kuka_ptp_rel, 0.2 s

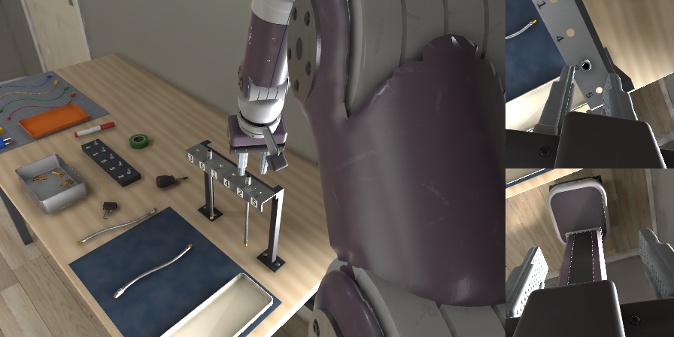R joints -14 8 21 126 0 25 14, 328 -122 384, 0 0 -100, 0 -100 0, 94. L joints -28 48 12 90 1 13 -1, 509 -50 287, 27 -14 -95, -47 -88 0, 31. Torso joints 936. Camera 50 316 738, 62 -49 -61, -60 -80 4

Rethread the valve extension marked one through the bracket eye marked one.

L: PTP_REL {A1 0.22, A2 4.72, A3 -0.25, A4 -4.36, A5 -0.37, A6 -0.02, A7 0.61}
